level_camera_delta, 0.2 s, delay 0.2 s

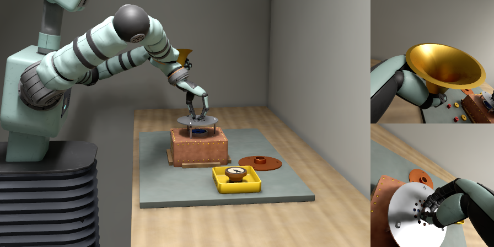R 34 372 1550, 2 100 -1, 91 -2 -42, 7, tips 13 29 104, 20 49 105, 6 48 105. L -23 285 1970, 9 31 -95, -100 0 -9, 28, tips 13 -19 104, 20 -59 105, 6 -60 105. Base. Camera 1363, 0 25 97, 100 1 0

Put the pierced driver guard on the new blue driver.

R501506500500500499493t501507498i499497499m500497499 L500500500500500500485t501487497i500506499m500507498
